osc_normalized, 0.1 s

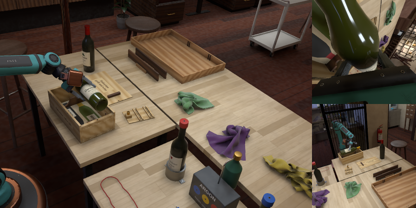R 565 -158 166, 44 -66 -60, 72 -14 68, 72. Base. Camera -231 -1166 1063, 64 48 -60, 64 -76 9

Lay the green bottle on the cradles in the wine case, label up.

[0.003, 0.000, -0.044, -0.007, -0.005, 0.000, -0.14, 0.000, 0.000, 0.000]
